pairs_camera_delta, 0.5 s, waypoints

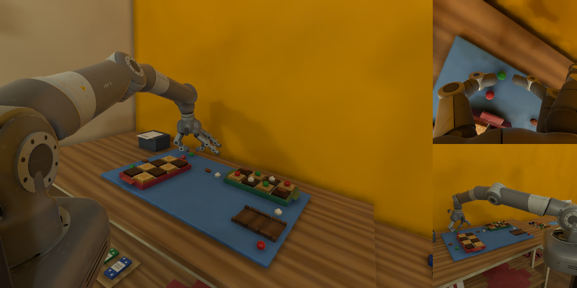R -114 31 1127, 6 84 54, 99 1 -13, 29, tips 0 -27 158, 30 125 157, 0 25 160, -30 125 157. Base. Camera 437, 9 -94 -32

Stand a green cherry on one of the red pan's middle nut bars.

position x=-4 y=+21 z=+7 grip=-1 thumb thumb_x=+0 thumb_y=+0 thumb_z=+0 index index_x=+0 index_y=+0 index_z=+0 middle middle_x=+0 middle_y=+0 middle_z=+0 ring ring_x=+0 ring_y=+0 ring_z=+0 | base forward=+0 left=+0 turn_left=+0.0
